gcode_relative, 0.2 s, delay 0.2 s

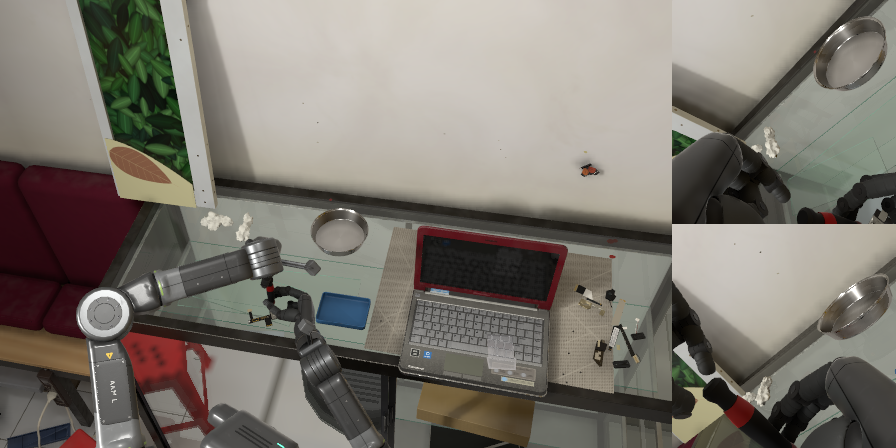R 565 146 82, 30 94 -14, 95 -30 0, 10, tips 15 32 124, 24 57 125, 6 57 126, -10 43 56, -22 42 51. L 565 150 170, -2 23 -97, -99 -14 -2, 19, tips 15 -23 124, 15 -71 125, 7 -44 74, -10 -40 66, -21 -39 60. Camera -336 -265 1422, 64 18 -75, 21 -98 -5

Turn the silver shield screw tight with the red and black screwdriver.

T1 G91 G1 X0.1 Y0.4 Z-0.1 A0.0 B0.0 C0.0 S0.0
T2 G91 G1 X0.0 Y0.5 Z2.3 A-4.1 B-0.4 C0.0 S19.1
